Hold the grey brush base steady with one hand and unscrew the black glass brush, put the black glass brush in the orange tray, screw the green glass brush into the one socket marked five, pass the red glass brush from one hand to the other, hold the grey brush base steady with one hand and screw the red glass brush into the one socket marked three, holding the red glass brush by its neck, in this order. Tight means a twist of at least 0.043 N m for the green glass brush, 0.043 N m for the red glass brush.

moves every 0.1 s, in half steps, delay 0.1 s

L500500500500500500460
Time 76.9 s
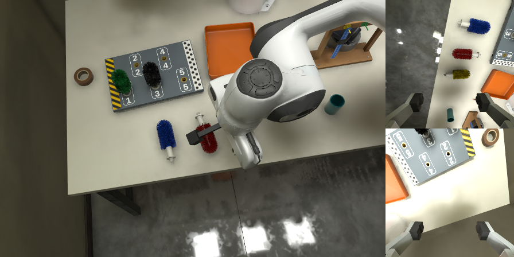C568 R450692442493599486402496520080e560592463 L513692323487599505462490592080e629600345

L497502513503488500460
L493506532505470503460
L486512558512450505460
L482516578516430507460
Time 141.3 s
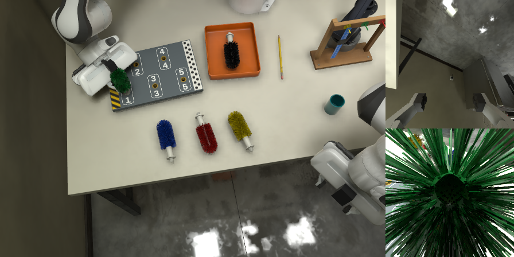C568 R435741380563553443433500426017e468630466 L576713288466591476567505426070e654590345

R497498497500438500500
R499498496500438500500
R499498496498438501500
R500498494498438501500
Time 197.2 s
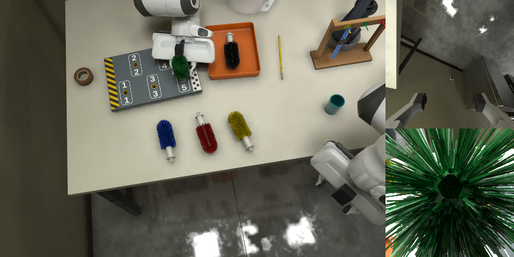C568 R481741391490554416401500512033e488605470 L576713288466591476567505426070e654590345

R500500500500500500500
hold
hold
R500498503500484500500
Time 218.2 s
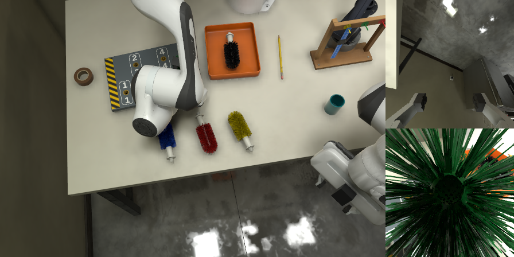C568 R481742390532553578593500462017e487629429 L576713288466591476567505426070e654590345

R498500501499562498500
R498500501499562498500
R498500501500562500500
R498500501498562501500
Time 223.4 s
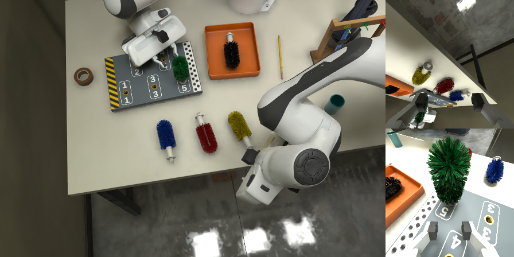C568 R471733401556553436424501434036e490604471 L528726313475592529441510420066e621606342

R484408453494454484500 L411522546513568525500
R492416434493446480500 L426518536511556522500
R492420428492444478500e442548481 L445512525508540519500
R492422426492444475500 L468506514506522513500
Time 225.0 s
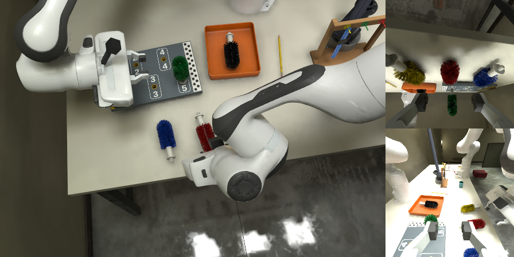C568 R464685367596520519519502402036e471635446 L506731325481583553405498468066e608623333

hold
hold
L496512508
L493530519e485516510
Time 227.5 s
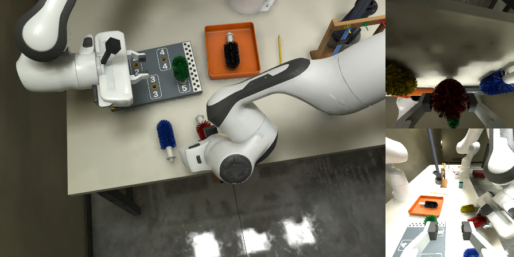C568 R464685367596520519519502402036e471635446 L502737336480583552405497469049e604628336

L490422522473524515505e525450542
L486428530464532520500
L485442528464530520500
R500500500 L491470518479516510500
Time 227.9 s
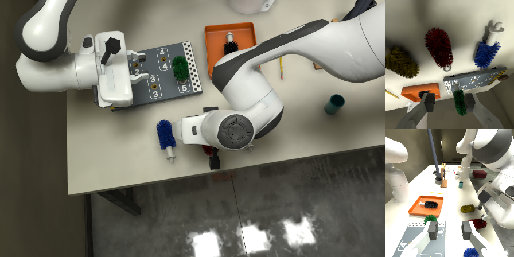C568 R464685367596520519519502402036e471636446 L500720341478590538402480490044e610617344

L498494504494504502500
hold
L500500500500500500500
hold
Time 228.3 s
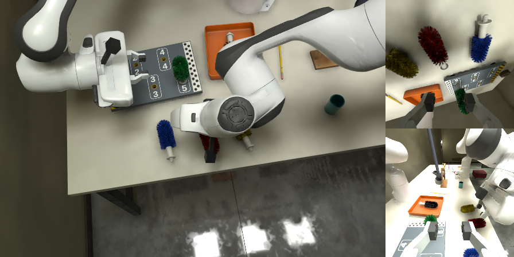C568 R464685367596520519519502402036e471636446 L499718342477591534403477495044e611615347

hold
L505510488506496498522
L512522477510490494500
L519538461517484489500
L521544454523480486500
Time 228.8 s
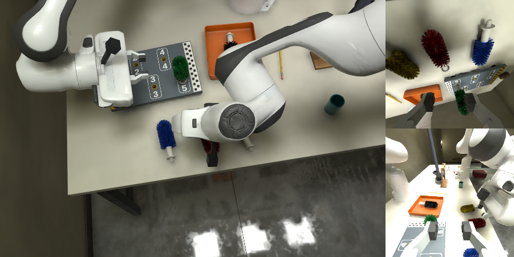C568 R464685367596520519519502402036e471635446 L500721339478591536402480491053e611616345

L526548444527476485500
L524544448525478487500
L519536461519484489500
L512524474513490494500
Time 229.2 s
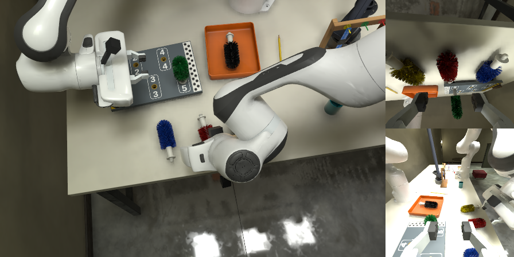C568 R464685367596520519519502402036e471635446 L505730329481585548404494473066e608621336

L505510488506496498500
L503504495502498499500
hold
hold
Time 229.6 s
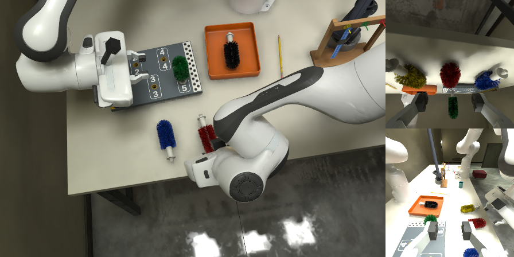C568 R464685367596520519519502402036e471636446 L507734325481583553405499468066e608623333

hold
L495516509
L493530519
L493540526
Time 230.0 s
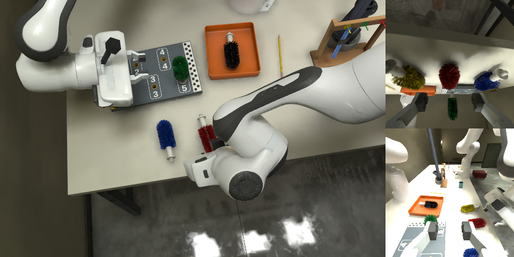C568 R464685367596520519519502402036e471636446 L506736326481583553405498468066e607624333

R500500500 L491536523500498500500
L491536523
L493534519
L494530518
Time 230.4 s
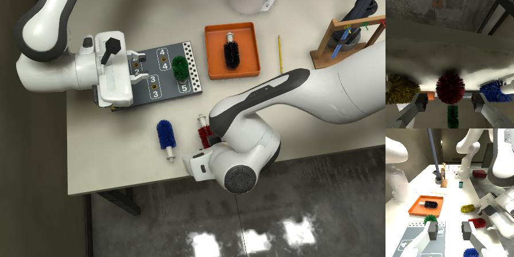C568 R464685367596520519519502402036e471635446 L504744332481583553406499467066e604629334

L496524517
L496514511
hold
hold
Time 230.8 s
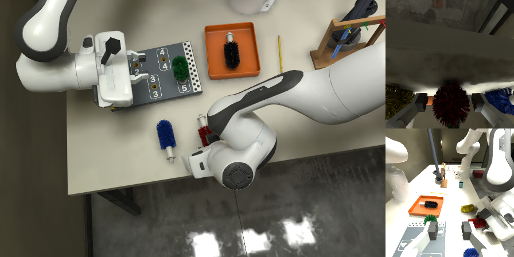C568 R464685367596520519519502402036e471635446 L504748334481583553406499467066e602632334

L500498500500500500478
L500500500
hold
hold
hold
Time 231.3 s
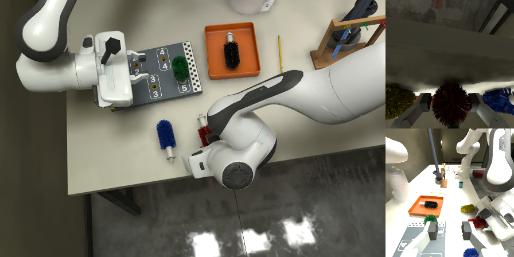C568 R464685367596520519519502402036e471636446 L504748334481583553406499467050e602632334

hold
hold
L500500500500500500490
hold
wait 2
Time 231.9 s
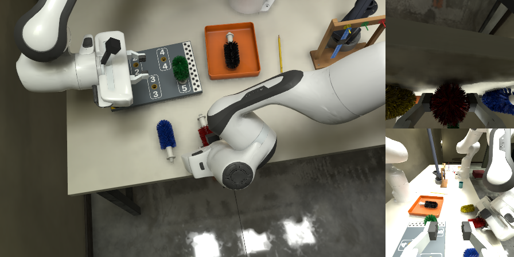C568 R464685367596520519519502402036e471636446 L504748334481583553406499467049e602632334

hold
L500476500e505484509
L500450500e513470513
L496428501497502503500e520458515
L498424504494506502500
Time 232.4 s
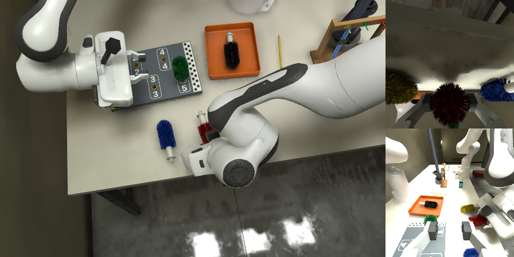C568 R464685367596520519519502402036e471636446 L503741334480583552406498467049e603629336

L493420514484516508500
L488420523472524516500
L484428531464530520500
L483434533460534521500
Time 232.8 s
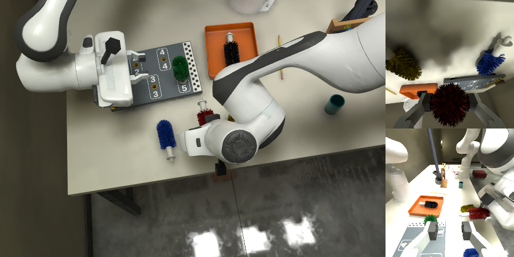C568 R464685367596520519519502402036e471636446 L502724338479588542403485481049e609619341

L481438534458536522500
L480436535458536525500
L481438534460536523500
L481438534460534523500
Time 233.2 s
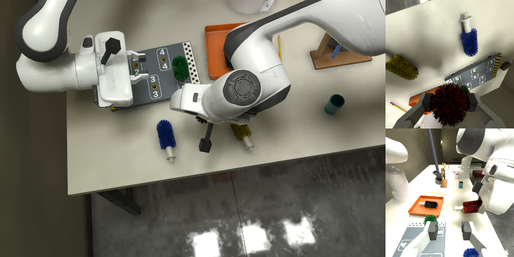C568 R464685367596520519519502402036e471636446 L498710345471593521407468516049e615611350

L481436534460534523500
L481436537458534525500
L480436535458534525500
L481438537460536523500e521486535
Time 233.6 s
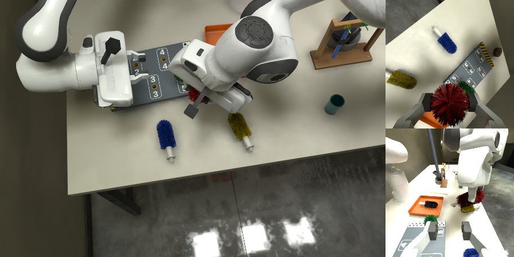C568 R464685367596520519519502402036e471636446 L494696353457590501422462550049e620605357

L481436534460534523500
L481436534460534523500
L480434535460534523500
L480434535461534525500
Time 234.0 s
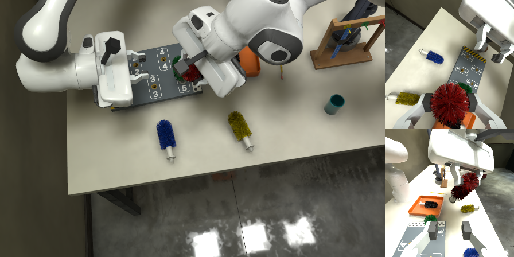C568 R464685367596520519519502402036e471636446 L490681360440579488446471579049e625602363

L481436537461536525500
L481438534461534522500
L484446531467530520500
L488456526474524516500
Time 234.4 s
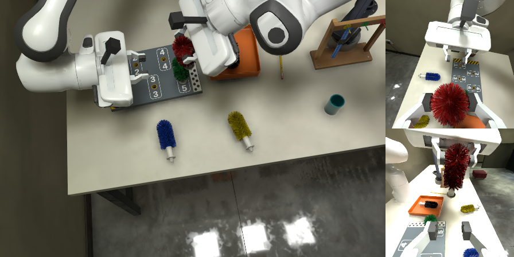C568 R464685367596520519519502402036e471636446 L486667368424563485473491596049e627601369

L492476512485514510500
L497492505
L500500500500500500500
L500500500
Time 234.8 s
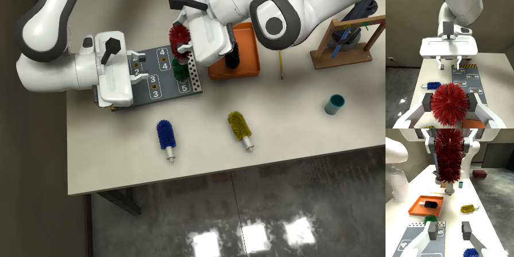C568 R464685367596520519519502402036e471636446 L485663371419557486482498598049e628602372

hold
hold
R521496503497500513500
R543492508495500525500
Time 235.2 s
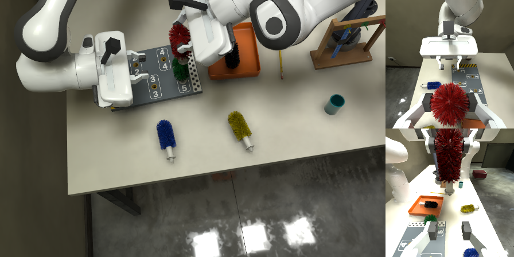C568 R464686367596521519519502402036e471636446 L484663371419557486482498598049e628602372

R557486509494500531500
R556494513494500531500
R552492512495500525500
R545494510497500515500
